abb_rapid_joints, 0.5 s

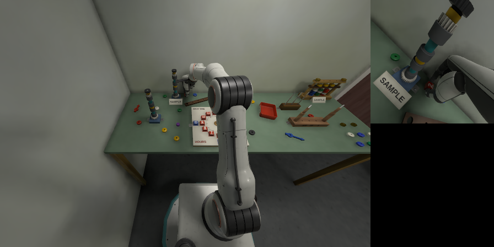R joints -8 37 77 1 29 -20, 829 148 815, 7 1 -100, 97 24 7, 7, tips 21 47 177, 24 91 179, 7 60 103, -14 57 94, -31 56 85. Torso joints 347. Base. Head 0 50. Camera 19 157 1409, 64 0 -77, 0 -100 0
MoveAbsJ [-8.2,36.5,77.5,1.4,29.4,-20.1], vmax, fine, tool0;
g_MoveTo 7.3;
Set_thumb [21.5,46.9,177.3];
Set_index [23.9,91.3,178.6];
Set_middle [6.7,59.7,103.0];
Set_ring [-14.0,57.0,93.7];
Set_little [-30.5,55.8,84.7];
Set_torso [347.3];
Set_base [0.0,0.0,0.0];
Set_head [0.0,50.0];

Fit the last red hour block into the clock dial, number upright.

MoveAbsJ [-8.5,26.3,85.3,-22.4,33.6,11.5], vmax, fine, tool0;
g_MoveTo 0.0;
Set_thumb [23.5,61.9,172.6];
Set_index [24.8,76.5,173.9];
Set_middle [9.0,61.0,96.4];
Set_ring [-13.9,56.9,86.0];
Set_little [-29.0,56.9,77.6];
Set_base [-0.2,0.0,0.0];
Set_head [0.1,50.1];
